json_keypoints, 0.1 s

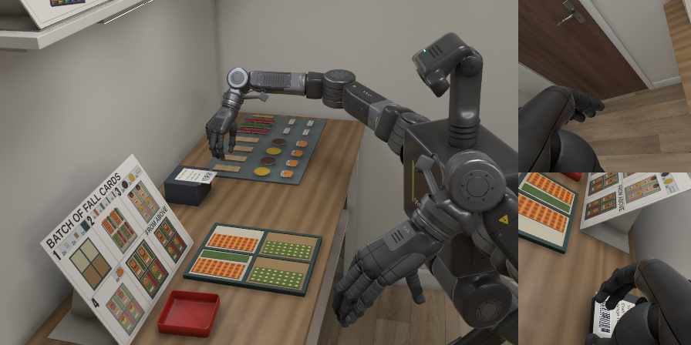R 478 -565 951, 1 2 -100, 69 73 2, 36, tips 15 21 124, 24 72 125, 6 72 125, -10 40 66, -21 39 60. L 360 421 1168, 0 0 -100, -100 0 0, 96, tips 15 12 123, 21 -106 124, 4 -106 125, -13 -107 122, -28 -104 102. Base. Camera 623 1034 1725, -13 -87 -47, -99 17 -3
{"right": {"points": [476.0, -567.3, 1071.4, 458.5, -585.4, 950.9, 496.8, -545.0, 952.1], "thumb": [15.0, 21.4, 124.3], "index": [23.5, 72.0, 125.3], "middle": [6.2, 72.4, 125.1], "ring": [-9.5, 40.2, 66.4], "little": [-21.3, 39.0, 59.7]}, "left": {"points": [359.8, 421.3, 1288.0, 301.8, 421.3, 1167.9, 417.8, 421.3, 1168.0], "thumb": [15.1, 12.0, 123.1], "index": [21.1, -105.7, 124.2], "middle": [4.0, -106.2, 125.3], "ring": [-12.5, -106.9, 121.6], "little": [-28.1, -104.4, 102.2]}, "base": [0.0, 0.0, 0.000]}

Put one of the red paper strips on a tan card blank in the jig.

{"right": {"points": [462.9, -582.1, 1036.5, 448.4, -603.8, 916.1, 480.0, -558.2, 916.9], "thumb": [15.2, 21.1, 124.3], "index": [23.8, 72.3, 125.4], "middle": [6.2, 72.3, 125.5], "ring": [-10.1, 40.2, 66.2], "little": [-21.5, 38.5, 59.6]}, "left": {"points": [359.8, 421.6, 1287.9, 301.6, 421.4, 1168.0, 417.6, 421.5, 1167.8]}, "base": [0.0, 0.1, 0.000]}
